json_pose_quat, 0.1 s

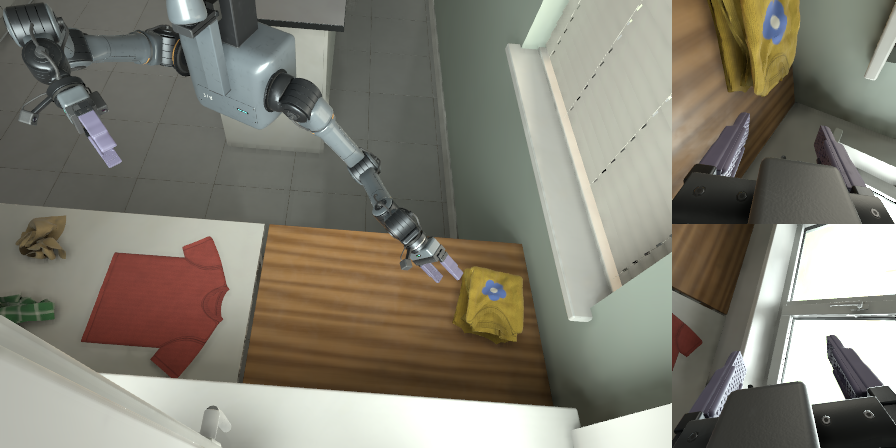R 575 121 1415, 33 82 -47, 17 44 88, 93. L 246 842 971, 12 86 -50, 7 49 87, 76. Base. Camera 904 759 2093, -49 -21 -84, -46 89 5
{"right": {"position": [0.575, 0.121, 1.415], "rotation": [0.100, 0.161, 0.842, 0.504], "gripper": 0.093}, "left": {"position": [0.246, 0.842, 0.971], "rotation": [0.033, 0.060, 0.864, 0.500], "gripper": 0.076}, "base": [0.000, 0.000, 0.000]}

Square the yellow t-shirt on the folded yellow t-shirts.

{"right": {"position": [0.575, 0.121, 1.416]}, "left": {"position": [0.243, 0.846, 0.945], "rotation": [0.021, 0.044, 0.855, 0.517], "gripper": 0.073}}
